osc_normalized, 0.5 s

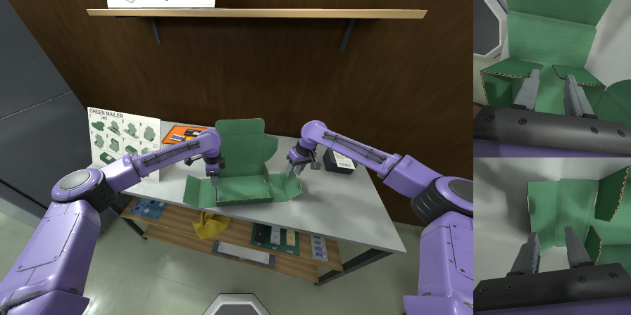R 578 -245 103, -1 9 -100, -31 95 9, 40. L 556 92 86, 2 0 -100, 100 6 2, 39. Base. Head 0 44. Camera 125 -1 623, 72 0 -69, 0 -100 0

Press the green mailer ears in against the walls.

[-0.011, 0.158, 0.056, -0.039, -0.052, 0.558, -0.23, 0.000, 0.000, 0.000, 0.000, 0.000, 0.000, 0.10, 0.000, 0.000, 0.000, 0.000, 0.000]
